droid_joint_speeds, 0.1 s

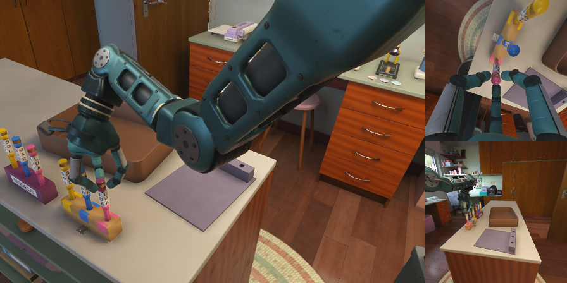R joints 31 28 72 41 -105 87, 492 -171 167, 0 0 -100, -32 -95 0, 22, tips 0 -20 152, 17 10 152, -16 9 152. Torso joints 833. Base. Camera 158 244 614, 20 -80 -56, -96 -28 6

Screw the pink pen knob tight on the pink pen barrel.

[-0.03, 0.07, -0.12, -0.09, -0.21, -0.35, 0.90, 0.000, 0.009, 0.000, 0.000, 0.000, 0.000, 0.000, 0.000, 0.000, 0.000, 0.000, 0.000, 0.00]
